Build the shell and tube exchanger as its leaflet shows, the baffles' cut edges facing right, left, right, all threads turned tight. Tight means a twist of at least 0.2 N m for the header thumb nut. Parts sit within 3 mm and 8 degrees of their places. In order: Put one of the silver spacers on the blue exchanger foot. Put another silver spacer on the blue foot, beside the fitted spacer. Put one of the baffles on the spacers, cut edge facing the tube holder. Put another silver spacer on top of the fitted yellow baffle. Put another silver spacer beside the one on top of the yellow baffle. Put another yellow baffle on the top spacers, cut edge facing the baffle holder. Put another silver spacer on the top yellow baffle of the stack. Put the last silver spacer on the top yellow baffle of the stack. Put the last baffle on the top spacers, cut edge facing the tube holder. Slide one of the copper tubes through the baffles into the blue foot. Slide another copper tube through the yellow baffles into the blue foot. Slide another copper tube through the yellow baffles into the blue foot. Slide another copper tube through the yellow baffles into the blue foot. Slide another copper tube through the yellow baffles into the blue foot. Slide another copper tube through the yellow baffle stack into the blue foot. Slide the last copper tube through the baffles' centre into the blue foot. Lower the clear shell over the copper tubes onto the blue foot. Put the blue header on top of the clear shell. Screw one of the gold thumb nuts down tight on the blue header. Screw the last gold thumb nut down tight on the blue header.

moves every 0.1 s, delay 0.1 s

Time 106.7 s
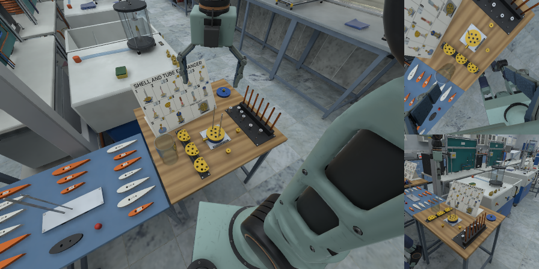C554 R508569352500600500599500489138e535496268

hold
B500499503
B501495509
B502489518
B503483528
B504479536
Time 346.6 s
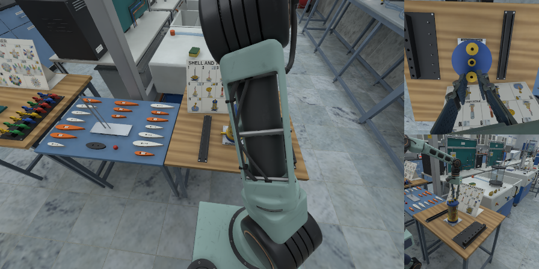C554 R547612384500600500402500481024e515514307

R500501500500476500500
R501500500500459500500
R500500500500451500500
R500500500501449501500
R500500500501448501500
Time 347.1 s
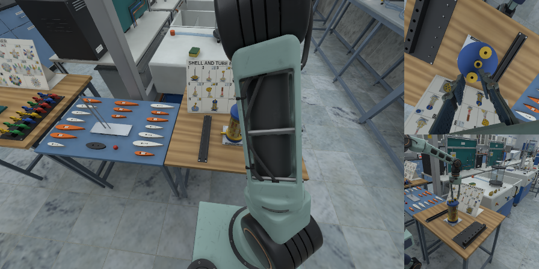C554 R547612384500600499433499426035e521511306

R501500500500449500500
R500499500500449500500
R500500500501449500500
R500500500501449500500
R500500500500449500500
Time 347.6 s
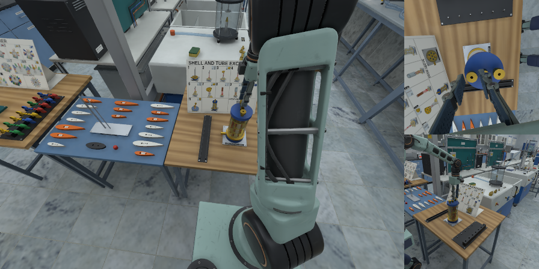C554 R548612384500600500525500403035e528509305

R500500500500450500500
R500500500500449501500
R500499500500449501500
R500499500500448500500
R500500500501449500500
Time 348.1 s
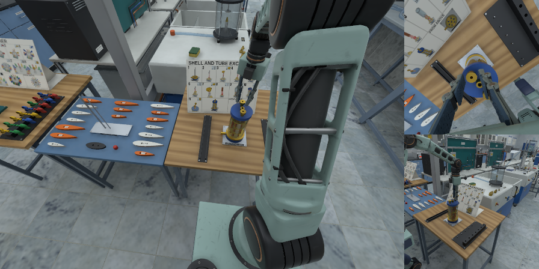C554 R548612384500600499594500466035e534508304

R500500500501449500500e506499499
R500500500500450500500
R499500500500449500500
R501500500500448500500
R501500500500449501500
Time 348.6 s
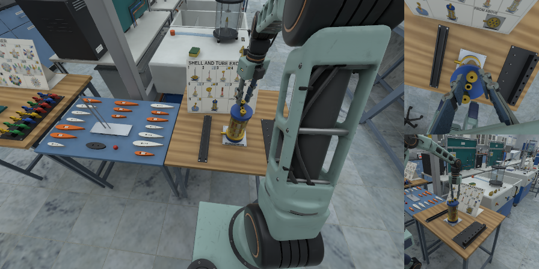C554 R547612384500600499580500560035e539508304

R500500500501449501500
R500500500501449500500
R500500500501449500500
R500500500500453500480
R500500500500472500500
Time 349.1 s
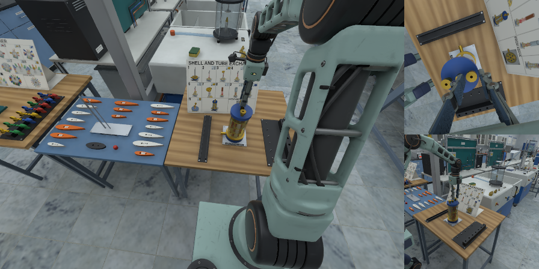C554 R548612384499600500496500600035e544508304

R499500500500496500500
R500500500500523500500
R500500500500544500500
R500500500500553500500
R500500500499554500500
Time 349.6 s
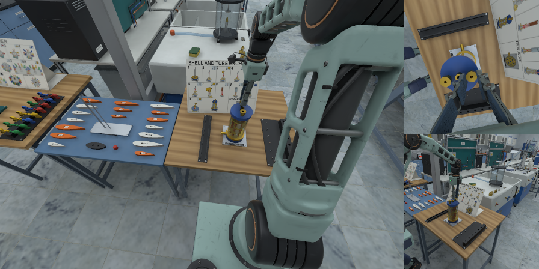C554 R548612384500600500525500597024e542508303

R500500501499554500500
R500500501499554500500
R500501501499554500500e487501502
R500501501500554500500
R500501501500553500500
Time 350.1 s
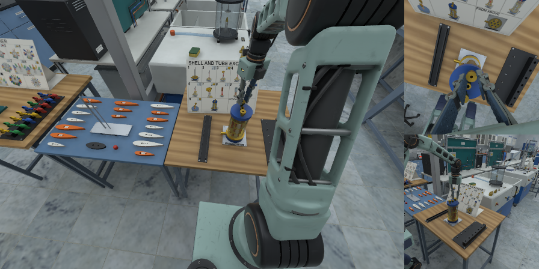C554 R548612384500600500596500528024e536508304

R500501501499554500500
R500501501499554500500
R500501501500554500500
R501501501500554500500
R501501501499552500500
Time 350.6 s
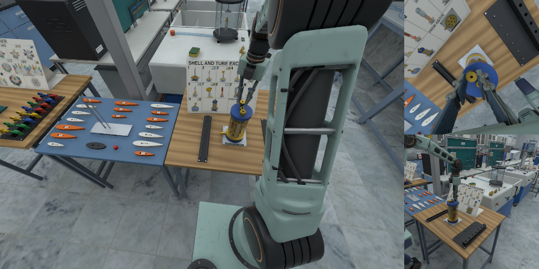C554 R547612384499600500573500432024e531509305

R501501501499543499500
R501501501499534499500
R501501500500529499500
R501501500500526500500
R500501500500517500500
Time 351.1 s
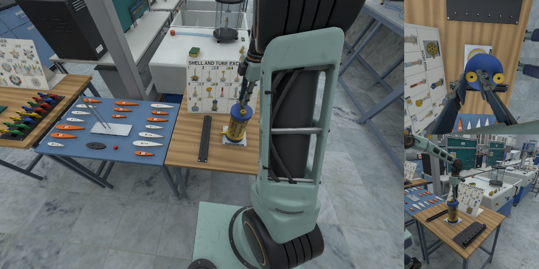C554 R548612384500600500512500401025e527510305

R500501500500507500500
hold
hold
R500501500500501500510
R500501500500501500509
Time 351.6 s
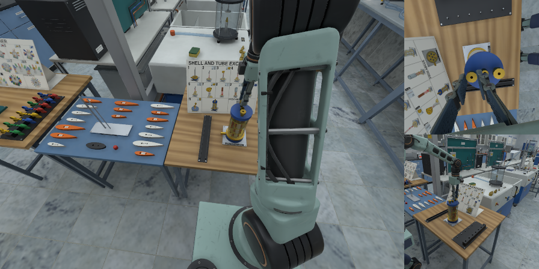C554 R548612384500600500502500400025e527510305

hold
hold
hold
hold
R500491500
R500482498500500500526e498496493
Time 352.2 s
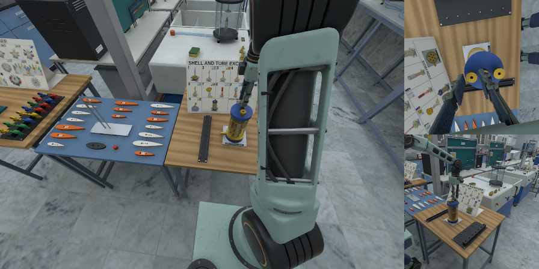C554 R548612384500600500501500400034e527509305

R499474487
R497471473
R497472459
R496477450
R495481450
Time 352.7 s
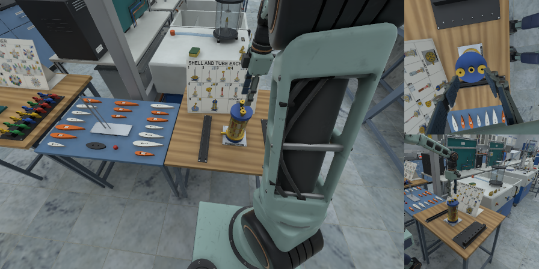C554 R547598370499600501501501400060e531500285

R496483455
R498488467
R498493479
R498497490
R499499497
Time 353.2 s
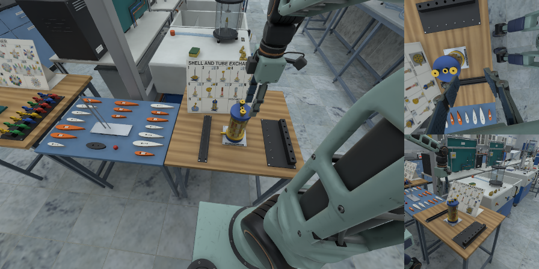C554 R545591352499600501501501400060e539496268

hold
hold
hold
hold
hold
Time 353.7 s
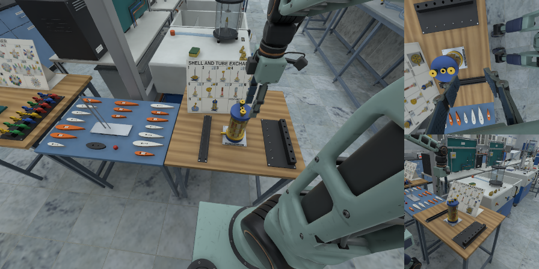C554 R545591351499600500501500400060e539495268

hold
hold
hold
hold
hold
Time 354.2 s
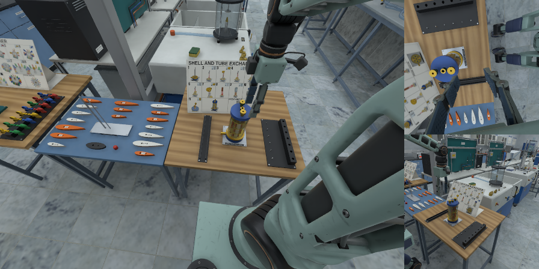C554 R545591351499600500501500400060e539495268

done
